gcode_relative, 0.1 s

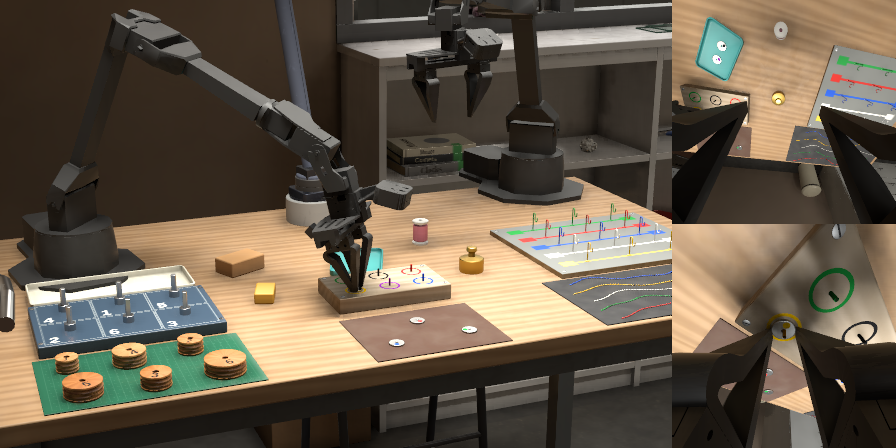R 430 -154 39, 19 16 -97, -64 77 0, 21. L 316 93 247, 2 3 -100, 5 100 3, 66. Camera 1783 -941 611, -84 46 -29, 49 87 -1

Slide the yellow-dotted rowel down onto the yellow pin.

T1 G91 G1 X0.5 Y-0.2 Z-0.1 A0.1 B-0.1 C-0.1 S35.8
